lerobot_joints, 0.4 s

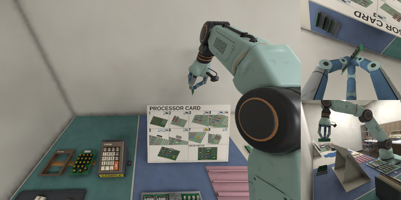R joints 4 21 48 2 86 -83, 584 -34 328, 23 0 -97, 19 98 5, 0, tips 0 -8 145, 4 5 145, -6 5 144. Torso joints 154. Base. Camera 71 207 600, 83 -3 -56, -4 -100 0
{"j1.pos": 4.3, "j2.pos": 20.6, "j3.pos": 48.2, "j4.pos": 2.0, "j5.pos": 86.4, "j6.pos": -82.7, "grip.pos": 0, "thumb_x.pos": 0.0, "thumb_y.pos": -8.1, "thumb_z.pos": 145.3, "index_x.pos": 3.8, "index_y.pos": 5.3, "index_z.pos": 145.4, "middle_x.pos": -6.5, "middle_y.pos": 5.4, "middle_z.pos": 143.5, "t1.pos": 153.6, "forward.pos": 0.0, "left.pos": 0.0, "turn_left.pos": 0.0}

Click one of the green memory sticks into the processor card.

{"j1.pos": 4.0, "j2.pos": 19.7, "j3.pos": 48.9, "j4.pos": 1.9, "j5.pos": 86.4, "j6.pos": -82.4, "grip.pos": 18, "thumb_x.pos": 0.0, "thumb_y.pos": 15.7, "thumb_z.pos": 128.5, "index_x.pos": -21.2, "index_y.pos": -13.8, "index_z.pos": 121.4, "middle_x.pos": 18.1, "middle_y.pos": -10.5, "middle_z.pos": 122.5, "t1.pos": 153.7, "forward.pos": -0.2, "left.pos": -0.1, "turn_left.pos": 0.0}
